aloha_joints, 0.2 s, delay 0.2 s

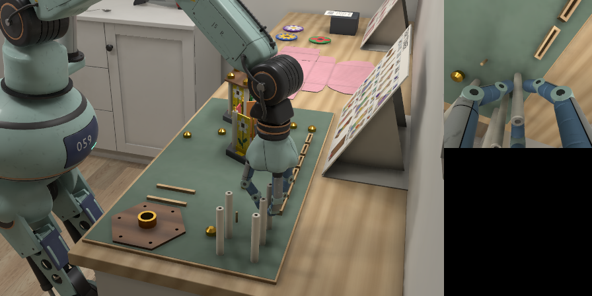R joints 16 51 70 2 52 -17, 586 -179 65, 0 0 -100, 100 -1 0, 15, tips 0 -16 146, 14 8 147, -13 7 147. Torso joints 286. Base. Camera 767 -1017 634, -28 84 -46, 95 32 0
[0.287, 0.890, 1.225, 0.041, 0.902, -0.298, 0.11, 0.000, -0.016, 0.146, 0.014, 0.008, 0.147, -0.013, 0.007, 0.147, 0.286, 0.000, 0.000, 0.000]

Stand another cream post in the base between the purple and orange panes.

[0.287, 0.890, 1.225, 0.041, 0.902, -0.298, 0.00, 0.000, -0.011, 0.145, 0.009, 0.005, 0.145, -0.007, 0.004, 0.145, 0.286, 0.000, 0.000, 0.000]
